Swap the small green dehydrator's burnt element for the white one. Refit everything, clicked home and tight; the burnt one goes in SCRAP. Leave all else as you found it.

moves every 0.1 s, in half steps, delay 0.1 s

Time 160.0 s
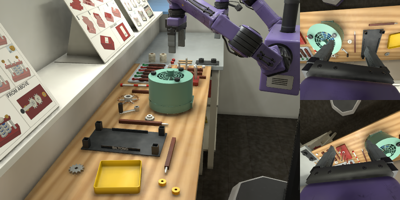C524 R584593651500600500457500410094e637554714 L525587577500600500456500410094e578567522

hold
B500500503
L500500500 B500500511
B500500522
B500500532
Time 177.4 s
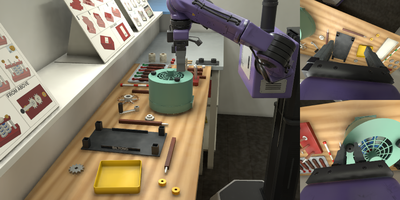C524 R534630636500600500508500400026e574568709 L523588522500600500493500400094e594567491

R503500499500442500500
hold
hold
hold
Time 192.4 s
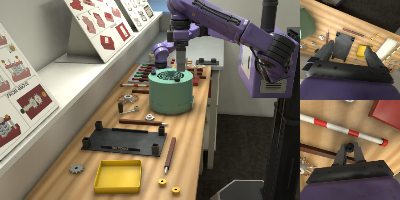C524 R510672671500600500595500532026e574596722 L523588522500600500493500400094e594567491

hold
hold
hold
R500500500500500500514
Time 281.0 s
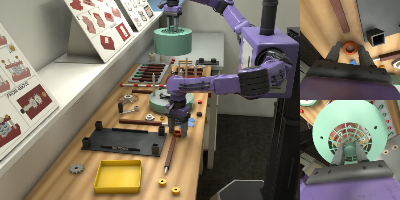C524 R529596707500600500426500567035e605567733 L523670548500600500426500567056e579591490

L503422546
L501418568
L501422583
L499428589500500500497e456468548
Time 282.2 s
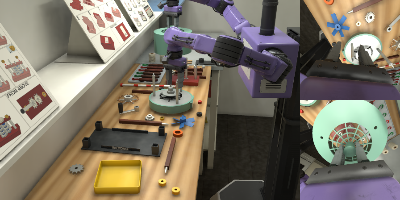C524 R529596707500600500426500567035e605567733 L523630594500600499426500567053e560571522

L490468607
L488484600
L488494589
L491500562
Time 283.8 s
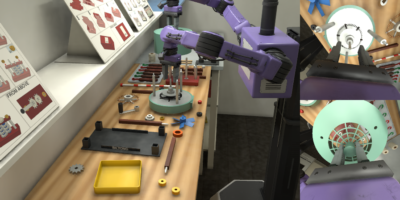C524 R529596707500600500426500567035e605567733 L520644620500600500426500567053e550579543

L502556501
L500524500
hold
L501500498
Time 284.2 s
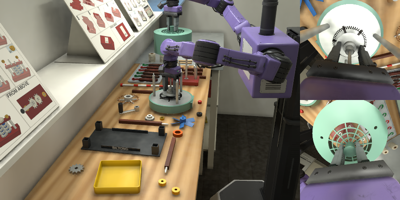C524 R529596707500600500426500567035e605567733 L520654620500600500426500567053e549582543

L501500498500500500460
L501500498500500500460
L500498500500500500463
hold
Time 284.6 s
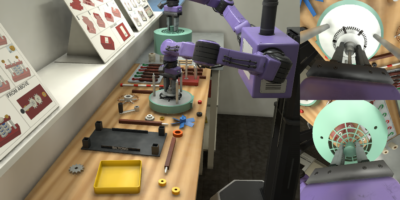C524 R529596707500600500426500567035e605567733 L520654620500600500426500567037e549582543

L502496501
L502480501
L500460500
L501438498
L501420498
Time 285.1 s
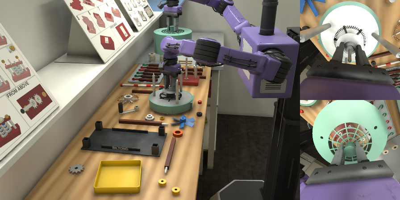C524 R529596707500600500426500567035e605567733 L520647620500600500426500567037e550579543

L502410501
L500406500
L502416501
L501432498
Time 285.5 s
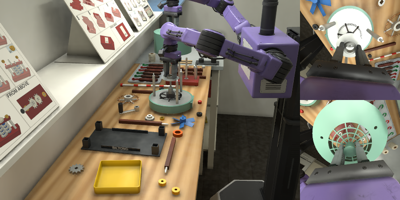C524 R529596707500600500426500567035e605567733 L520630620500600500426500567037e553571543

L503460499
L500482500
L500496500
hold
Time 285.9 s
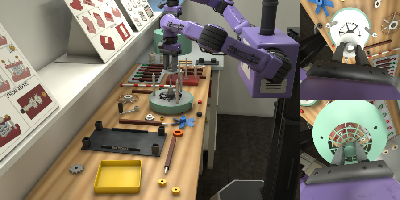C524 R529596707500600500426500567035e605567733 L520625620500600500426500567037e555569543

hold
L526496516500498500500
L552494533500494500500
L578490551500492500500
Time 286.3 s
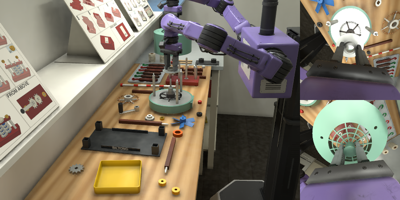C524 R529596707500600500426500567035e605567733 L524624623500600500425500566037e555568545

L591492560500490500500
L600500565500488500500
L596514563501486498500
L581546558503486499500
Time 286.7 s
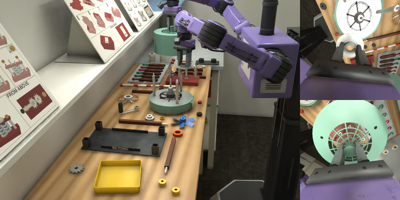C524 R529596707500600500426500567035e605567733 L542625635500600499420500560037e555567552

L563576550503486499500
L542602538500486500500
L526612528500488500500
L517618523500488500500
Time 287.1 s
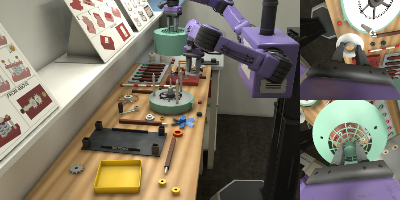C524 R529596707500600500426500567035e605567733 L552642643500600499415500552037e552575560

L513618517503488499500
L509614512502490501500
L504604506502492501500
L503584503
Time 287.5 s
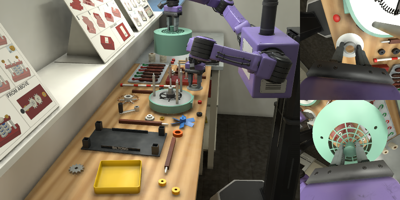C524 R529596707500600500426500567035e605567733 L554663646500600500411500546037e549587565

L500560500
L500532500
hold
hold
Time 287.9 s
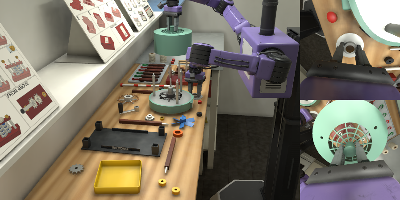C524 R529596707500600500426500567035e605567733 L554672646500600500411500546037e549591566

hold
L501498498500500500515
hold
hold
L500500500
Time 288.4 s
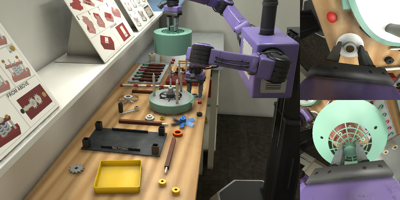C524 R529596707500600500426500567035e605567733 L554671646500600500411500546052e549591566

L498486499
L494462498500502500500
L484438492500506500500
L469422485500510500500
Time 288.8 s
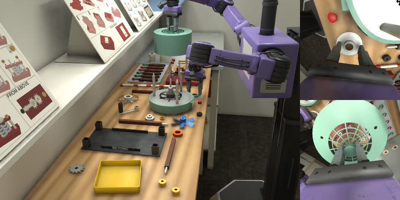C524 R529596707500600500426500567035e605567733 L552665646500600500412500547052e549588565

L452414479500512500503
L439416474500514500500
L433420468500514500500
L434424460500514500500
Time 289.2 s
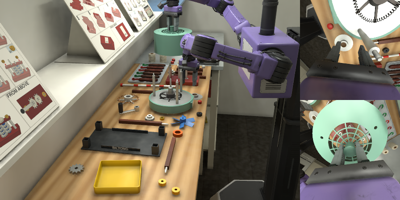C524 R529596707500600500426500567035e605567733 L542649641500600501416500555055e550580558

L437426450500512500500
L438428442500512500500
L442432437498512499503
L442436435498514499500
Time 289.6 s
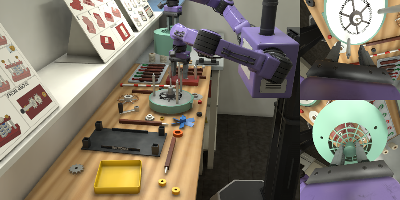C524 R529596707500600500426500567035e605567733 L530635631500600501421500561055e552574550

L449442440498512499500
L457450447499510502500
L471464462499506502500
L484482480
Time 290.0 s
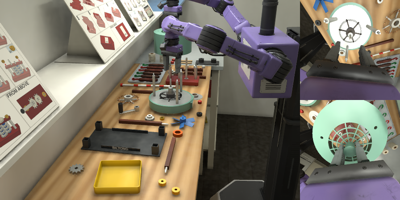C524 R529596707500600500426500567035e605567733 L521626621500600501426500567058e554569543

hold
hold
L502500501
hold
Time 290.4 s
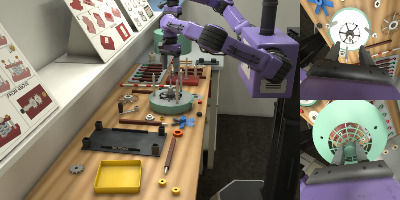C524 R529596707500600500426500567035e605567733 L520625620500600500426500567058e555569543

hold
hold
L503500499
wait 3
L501522498
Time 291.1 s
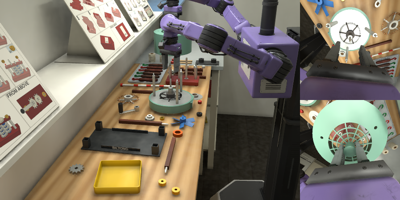C524 R529596707500600500426500567035e605567733 L521625620500600500426500567058e555569543

L501546498
L501572498
L500586500
L500594500
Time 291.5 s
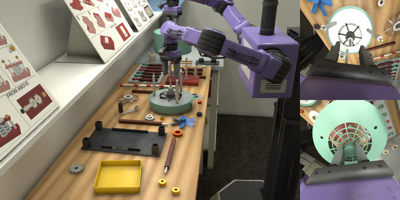C524 R529596707500600500426500567035e605567733 L520637620500600500426500567058e552574542

L500594500
L501584498
L501570498
L502542501
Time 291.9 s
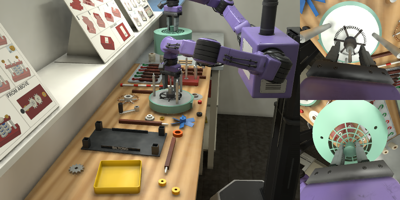C524 R529596707500600500426500567035e605567733 L520654620500600500426500567058e549582543

L502518501
hold
L501500498
L501500498500502500460
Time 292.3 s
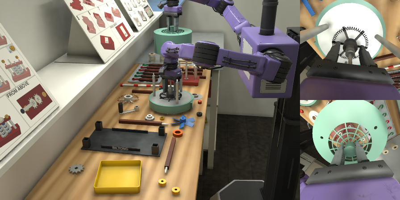C524 R529596707500600500426500567035e605567733 L520656620500600500426500567058e549584543

L501500498500502500460
L500500500500500500460
L500500500501500498490
L500496500501500498490
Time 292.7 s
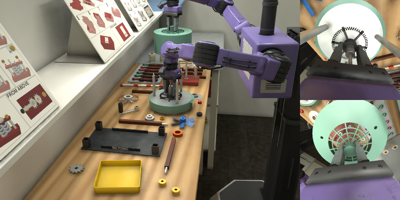C524 R529596707500600500426500567035e605567733 L520656620500600500426500567043e549584543

L503478499500500500490
L503454499
L501426498
L500406500
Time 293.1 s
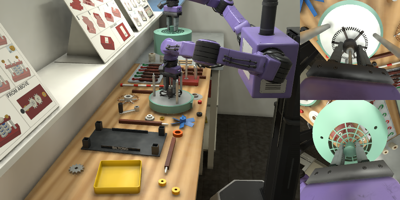C524 R529596707500600500426500567035e605567733 L520649620500600500426500567043e550580542

L500394500
L502394501
L500404500
L504420499
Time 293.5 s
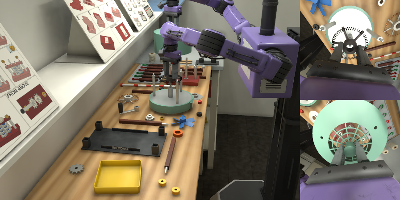C524 R529596707500600500426500567035e605567733 L520629620500600500426499567043e554571543

L516438497
L530452498
L544470496
L554482496
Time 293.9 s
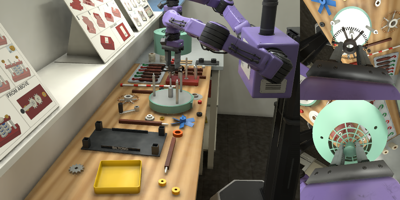C524 R529596707500600500426500567035e605567733 L525619620500600500426499567043e556566541

L559492495
L556496496
L537498496
hold
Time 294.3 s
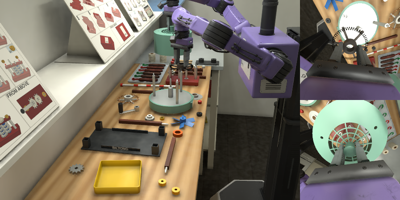C524 R529596707500600500426500567035e605567733 L535618619499600500426499567043e558565538

hold
hold
hold
hold
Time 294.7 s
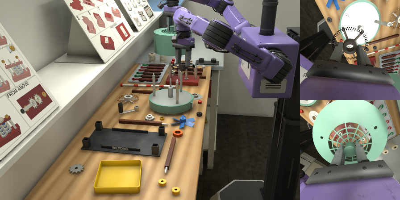C524 R529596707500600500426500567035e605567733 L535618619500600500426500567043e558565538

Le496508501
Le480536497
Le467562497
Le464574500
Le468574506
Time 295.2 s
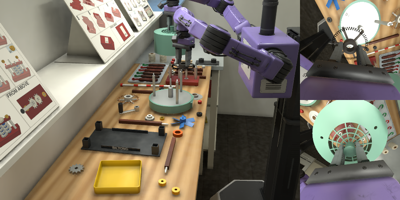C524 R529596707500600500426500567035e605567733 L535618619500600500426500568043e553574537

Le473574510
Le478568515
Le481566517
Le487552512
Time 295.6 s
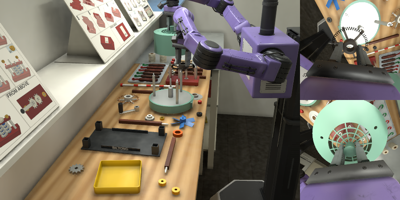C524 R529596707500600500426500567035e605567733 L535618619500600500426500567043e548587539

hold
hold
hold
B501500499
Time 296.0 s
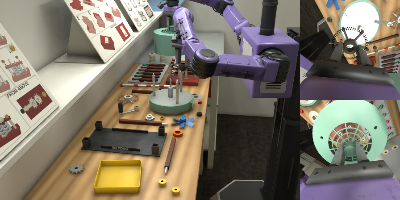C524 R529596707500600500426500567035e605567733 L535618619500600500426500567043e548591540

B505500491
B513500475
R499500502 L499500502 B522499457
L496502505 B529499443
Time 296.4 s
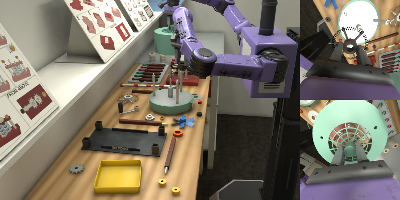C524 R531595712500600500429499570035e608567735 L533618624499600501429499571043e538591547

R497502508 L497502508 B533498437
B534498434
B532498438
B527499448
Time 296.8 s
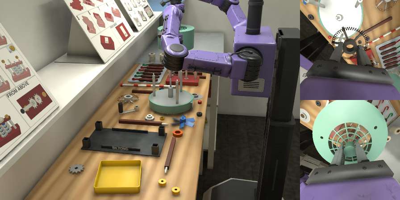C524 R537596734500600500443500582035e618567742 L523619647500600500444500583043e514591571

B520499462
B512499479
R502494494 L502498494
R500494494
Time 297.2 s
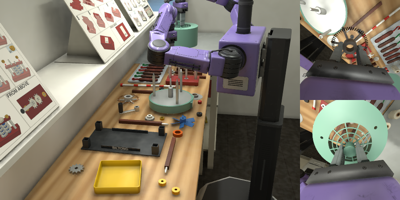C524 R543596745500600500452500588035e623567743 L519619660500600500453500588043e505591581

hold
hold
hold
hold
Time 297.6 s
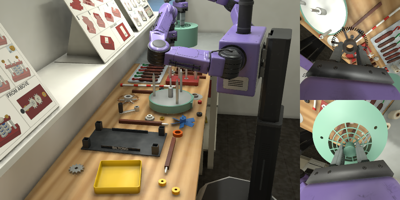C524 R542596744500600500452500587035e622567743 L520618659500600500452500588043e505591580

L501498498
hold
hold
R501498498
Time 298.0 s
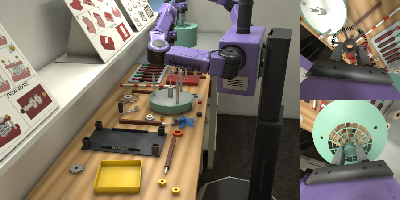C524 R542596744500600500452500587035e622567743 L520618659500600500452500588043e505591580

hold
L499500496 B500500500
L494500470
R501496498 L485502440
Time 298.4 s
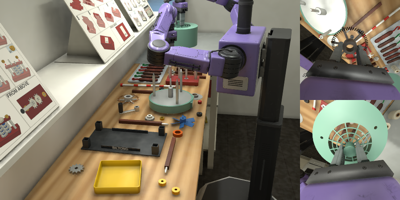C524 R542596744500600500452500587035e622567743 L519618658500600500452500588043e505591579

L477504409
L471506390
L468506381498500499500
L468506379
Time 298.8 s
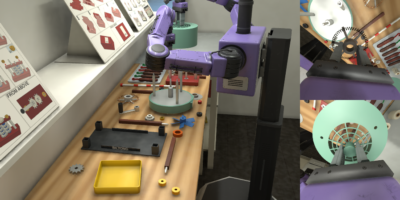C524 R542596744500600500451500587035e622567743 L515619641500600501452499588043e504593559

L468506379
L468508379
L468514379
L468518381
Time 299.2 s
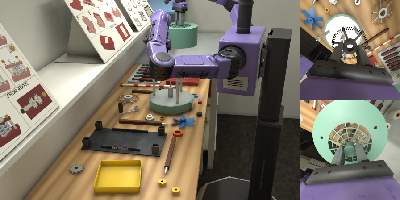C524 R542596744500600500452500587035e622567743 L508621618500600501452499588043e510595536

L468520381
L470522381
L470524381
L470526381
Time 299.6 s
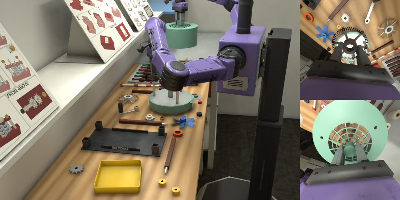C524 R542596744500600500452500587035e622567743 L502625596500600501452499588043e524597516

L467526382
L467526382
L467526382
L468528381
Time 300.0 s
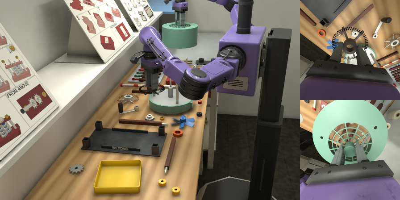C524 R542596744500600500452500587035e622567743 L496631573500600501452500588043e540599503

L468528381
L468528381e566502474
L468526381e560496481
L468526381
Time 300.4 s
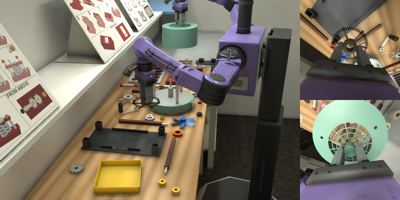C524 R542596744500600500452500587035e622567743 L489636551500600501452500588043e553600497

L468526381
L468528381
L468528381
L468528381
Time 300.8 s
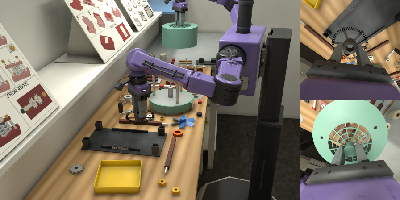C524 R542596744500600500452500587035e622567743 L483641529500600501452500588043e560600495

L468528381
L467528382
L467526382
L467526382
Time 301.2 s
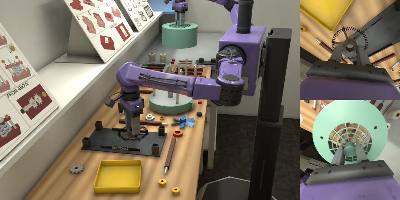C524 R542596744500600500452500587035e622567743 L477647506500600501452500588043e559601495

L468528381
L468528385
L471524396
L477518416
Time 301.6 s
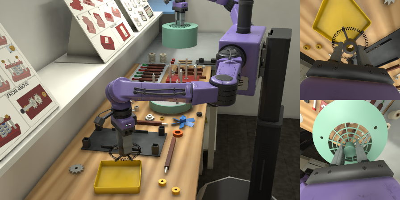C524 R542596744500600500451500587035e622567743 L471652484501600501452499588043e553601497

L486510449
hold
hold
hold
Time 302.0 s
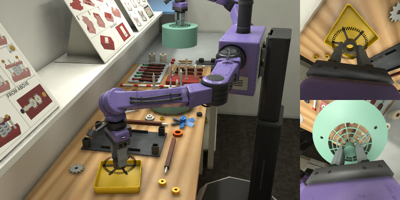C524 R542596744500600500451500587035e622567743 L469654476500600500452500588043e550601498

hold
hold
L498500499
L497500501
hold
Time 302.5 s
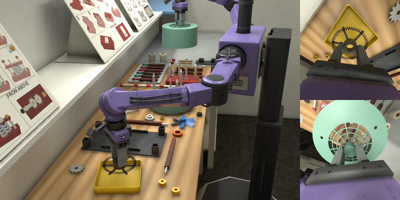C524 R542596744500600500452500587035e622567743 L468654476500600500452500588043e549601498

hold
hold
L496520499
L492540497
